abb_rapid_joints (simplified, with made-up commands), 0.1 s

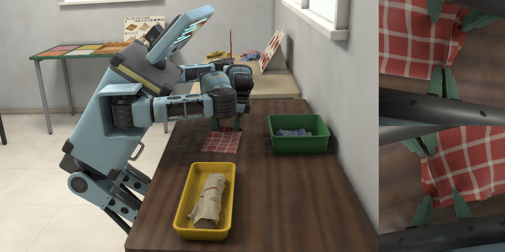R joints 126 -5 -88 103 86 -99 116, 370 90 18, 12 -9 -99, -14 -99 8, 38. L joints 123 26 -85 105 96 -97 -108, 458 82 15, -13 2 -99, 14 99 0, 5. Torso joints 274. Base. Camera 479 -1534 645, -13 93 -35, 99 12 -6
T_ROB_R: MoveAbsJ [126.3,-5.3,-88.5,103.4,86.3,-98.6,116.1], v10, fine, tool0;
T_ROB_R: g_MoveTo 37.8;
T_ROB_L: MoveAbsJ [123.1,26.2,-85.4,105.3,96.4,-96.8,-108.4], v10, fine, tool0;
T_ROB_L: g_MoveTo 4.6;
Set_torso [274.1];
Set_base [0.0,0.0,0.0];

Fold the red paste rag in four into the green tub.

T_ROB_R: MoveAbsJ [126.9,-5.6,-87.3,103.0,86.6,-98.6,115.5], v60, fine, tool0;
T_ROB_R: g_MoveTo 42.5;
T_ROB_L: MoveAbsJ [122.8,26.2,-85.6,105.2,96.1,-96.6,-108.5], v20, fine, tool0;
T_ROB_L: g_MoveTo 4.1;
Set_base [-0.1,0.0,0.0];
